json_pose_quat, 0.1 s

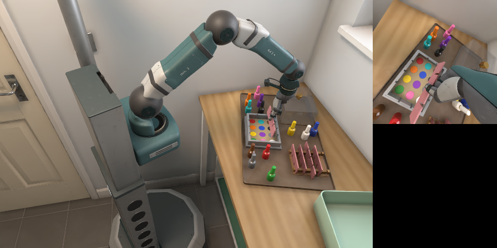R 550 -172 104, -45 -40 -80, 60 53 -60, 0, tips 36 53 117, 21 47 120, 5 40 64. Base. Camera -179 -677 908, 36 61 -71, 85 -52 -2
{"arm": {"position": [0.550, -0.172, 0.104], "rotation": [0.131, -0.390, -0.865, 0.289], "gripper": 0.000, "thumb": [0.036, 0.053, 0.117], "index": [0.021, 0.047, 0.120], "middle": [0.005, 0.040, 0.064]}, "base": [0.000, 0.000, 0.000]}

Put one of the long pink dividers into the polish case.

{"arm": {"position": [0.550, -0.171, 0.102], "rotation": [0.127, -0.393, -0.864, 0.289], "thumb": [0.025, 0.055, 0.117], "index": [0.021, 0.046, 0.120]}}
